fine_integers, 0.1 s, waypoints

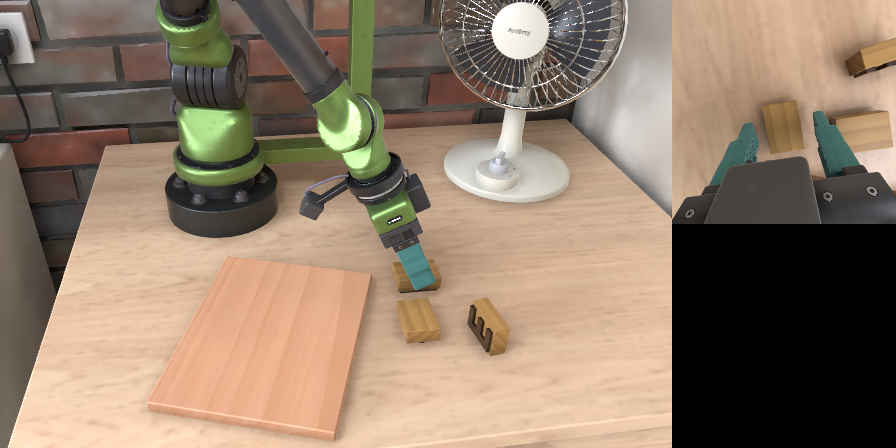R 227 246 39, 0 41 -91, 100 0 0, 62. Camera 866 42 538, -82 13 -56, 15 99 1
22666,24568,3936,-19915,-19919,-4221,6167

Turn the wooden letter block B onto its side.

22610,24774,2329,-19965,-19978,-4137,2167
